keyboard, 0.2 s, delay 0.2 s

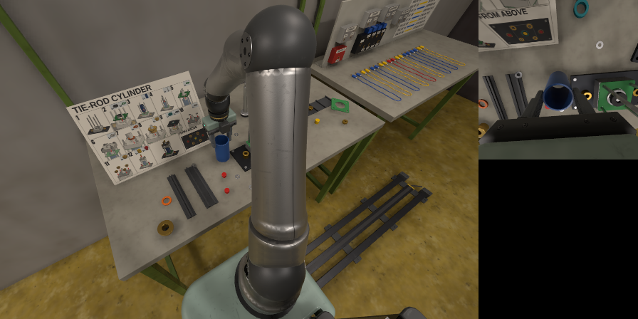R -68 574 551, -1 100 0, 84 1 54, 57. Base. Camera 679, 0 78 63, 100 0 0

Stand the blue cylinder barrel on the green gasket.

> r9 x10
